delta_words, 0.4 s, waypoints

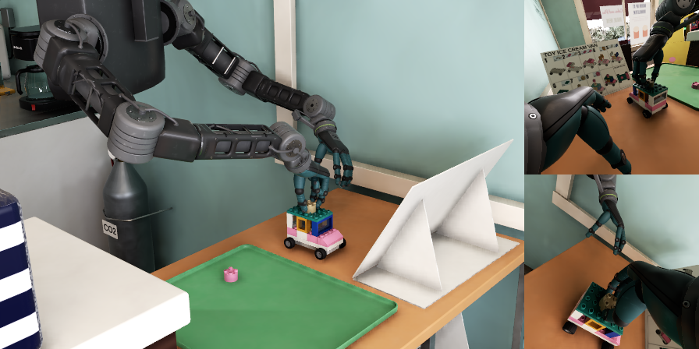R 96 661 1591, 0 100 2, 69 -1 73, 23, tips 15 26 124, 25 65 125, 6 64 124, -10 43 55. L 151 668 1786, -25 90 -37, -60 16 78, 96, tips 15 12 123, 21 -106 124, 4 -106 126, -12 -106 122. Base. Camera 776, -1 34 94, 100 3 0

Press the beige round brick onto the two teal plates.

R left 4 up 1 away 1 tipaway 0 close 15t502518495i499492498m500493498r500499500 L left 1 away 1 tipaway 0t500500500m500500500r500499499 B500500500
